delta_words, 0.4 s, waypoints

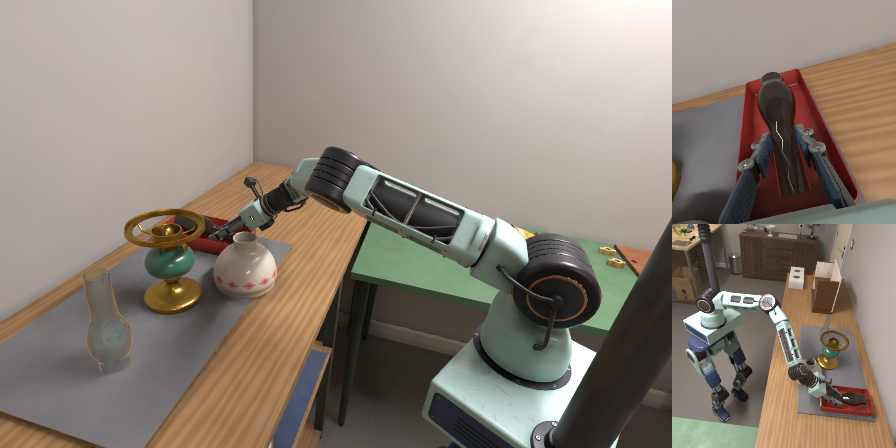R -280 558 975, -76 63 19, 24 0 97, 41. Base. Camera 604, 4 45 89, 100 -10 0

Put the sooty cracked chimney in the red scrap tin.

R right 1 down 1 tipaway 0 open 15 B500500500
